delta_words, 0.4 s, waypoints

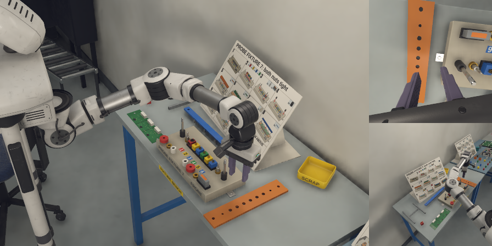R 164 988 1034, 1 100 0, -78 1 63, 36. Base. Camera 1097, 0 61 79, 100 0 0

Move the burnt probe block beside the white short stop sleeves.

R left 88 up 31 away 74 ccw 27 tipleft 1
